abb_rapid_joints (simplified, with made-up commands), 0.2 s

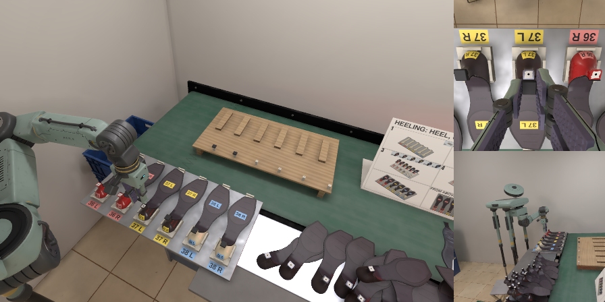R joints -77 100 64 139 -116 -99 -84, 509 24 148, 0 0 -100, -30 95 0, 16. Torso joints 598. Base. Camera 365 -451 783, 54 47 -70, 68 -73 3
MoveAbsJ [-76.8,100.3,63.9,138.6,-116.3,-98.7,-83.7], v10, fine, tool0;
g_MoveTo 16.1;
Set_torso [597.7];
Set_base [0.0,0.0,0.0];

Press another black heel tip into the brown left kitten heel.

MoveAbsJ [-76.9,99.9,64.7,139.3,-115.5,-98.3,-83.9], v40, fine, tool0;
g_MoveTo 8.0;
Set_base [-0.1,0.0,0.0];
